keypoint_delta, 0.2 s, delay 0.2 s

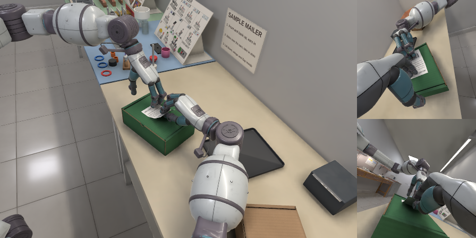R -8 583 663, -59 62 52, -38 -78 50, 0, tips 22 51 152, 30 67 154, 6 70 153. L -97 589 757, -8 99 6, -84 -10 54, 78, tips 21 -9 153, 30 -107 155, 6 -107 154. Base. Camera 690, 4 68 74, 100 -6 0

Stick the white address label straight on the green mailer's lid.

R501501500499500501499500501t501506498i500494498m500497498 L509505492496499502503500497t500500500i500500500m500500501 B500500500
